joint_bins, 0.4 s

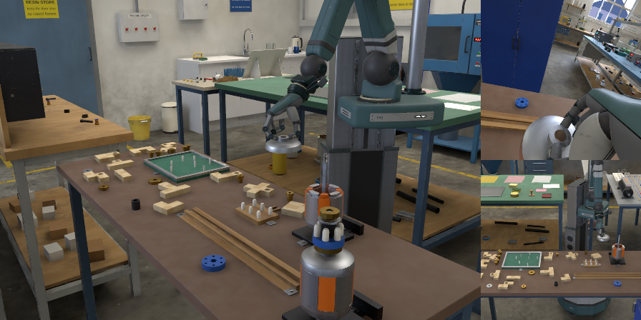R joints 58 13 140 -16 34, 327 -365 249, 37 4 -93, 10 -99 0, 14, tips 17 26 107, 17 66 108, 6 45 63. Torso joints 732. Base. Camera 1526 -570 569, -95 7 -29, 8 100 -2

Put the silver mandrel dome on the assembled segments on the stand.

89 108 126 150 128 0 128 128 128 128 128 128 128 128 128 128 128 128 128
